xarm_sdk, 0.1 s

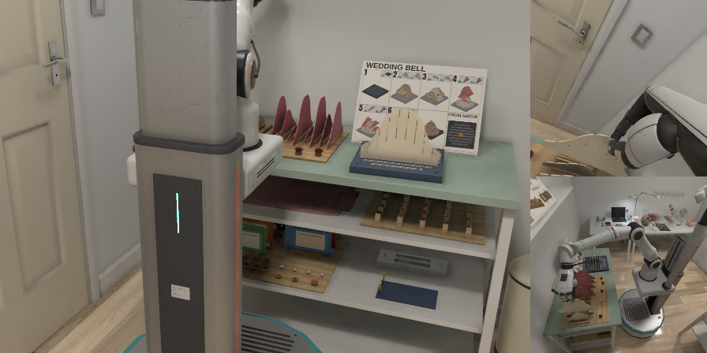R 681 260 1069, 1 9 -100, 19 98 9, 0, tips 22 56 176, 24 74 178, 9 64 89, -14 60 80, -31 59 73. Base. Camera -1278 -541 1372, 89 29 -35, 32 -95 2
arm.set_servo_cartesian([680.9, 259.9, 1069.0, 175.1, -0.6, 169.1])
arm.set_gripper_position(0)
arm.move_thumb(21.6, 56.1, 175.8)
arm.move_index(23.7, 74.2, 177.6)
arm.move_middle(9.2, 63.9, 89.5)
arm.move_ring(-14.0, 60.1, 80.0)
arm.move_little(-30.7, 59.1, 72.6)
base.move(0.0, 0.0, 0.0)

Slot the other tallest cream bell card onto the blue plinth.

arm.set_servo_cartesian([668.0, 207.3, 1088.3, 175.3, -0.7, 162.0])
arm.move_thumb(22.5, 65.6, 172.6)
arm.move_index(25.3, 64.2, 173.7)
arm.move_middle(9.1, 63.2, 89.6)
arm.move_ring(-14.2, 60.5, 79.5)
arm.move_little(-30.0, 58.9, 73.1)
base.move(0.0, 0.1, 0.0)
